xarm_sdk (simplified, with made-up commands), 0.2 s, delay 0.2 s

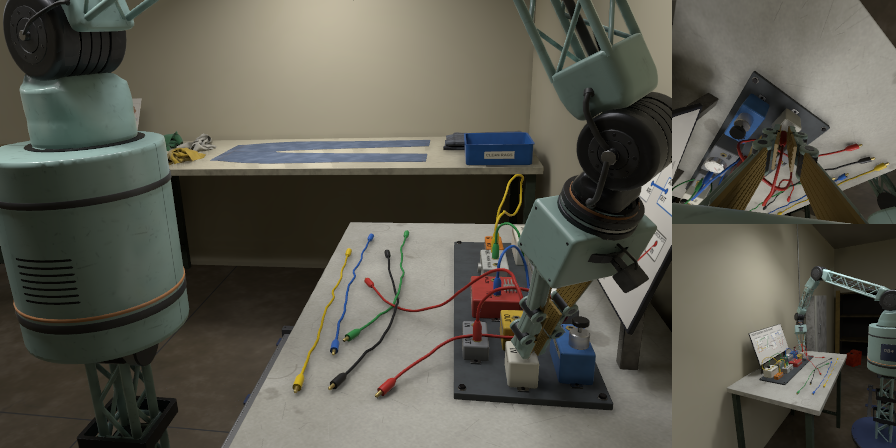R -116 -740 74, 37 20 -91, -48 88 -1, 12. Base. Camera -886 -612 501, 93 18 -31, 17 -98 -5
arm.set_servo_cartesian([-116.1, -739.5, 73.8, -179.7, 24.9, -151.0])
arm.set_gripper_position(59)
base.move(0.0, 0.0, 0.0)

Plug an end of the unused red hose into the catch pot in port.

arm.set_servo_cartesian([-116.1, -738.5, 73.8, -179.9, 24.5, -151.1])
arm.set_gripper_position(114)
base.move(0.1, 0.0, 0.0)
